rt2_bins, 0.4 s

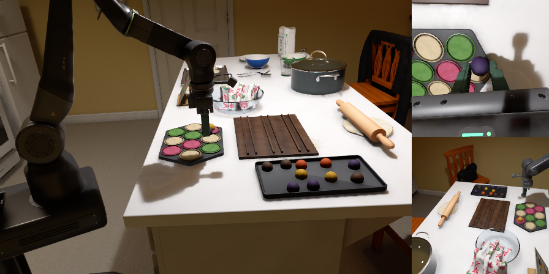R 506 -111 102, 0 -1 -100, -35 -94 1, 31. Base. Camera 151 -953 503, 35 84 -42, 91 -42 -7

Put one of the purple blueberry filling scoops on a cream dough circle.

0 104 197 122 128 128 128 185 128 128 128
